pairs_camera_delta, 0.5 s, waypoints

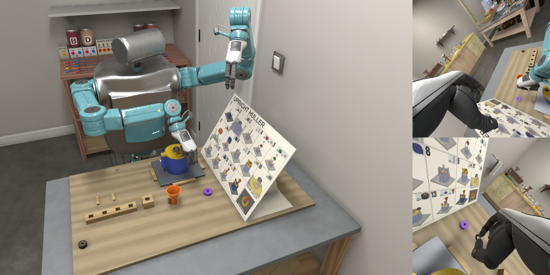R -67 99 1206, -1 83 55, 54 47 -70, 3, tips 18 33 106, 19 58 108, 6 45 65. L 89 -203 1090, -1 83 56, 14 -55 82, 68, tips 15 -5 124, 23 -88 126, 7 -88 125. Base. Camera 881, 1 -83 -55

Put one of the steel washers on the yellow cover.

R: position x=-4 y=-65 z=+73 rotation rx=+0.4 ry=-7.8 rz=-4.7 grip=-3 thumb thumb_x=+0 thumb_y=+2 thumb_z=-1 index index_x=+0 index_y=-4 index_z=-2 middle middle_x=+0 middle_y=+0 middle_z=+0 | L: position x=+0 y=+0 z=+0 rotation rx=-0.4 ry=+0.2 rz=-0.1 grip=+1 thumb thumb_x=+0 thumb_y=+0 thumb_z=+0 index index_x=+0 index_y=+0 index_z=+0 middle middle_x=+0 middle_y=+1 middle_z=+0 | base forward=+0 left=+0 turn_left=+0.0
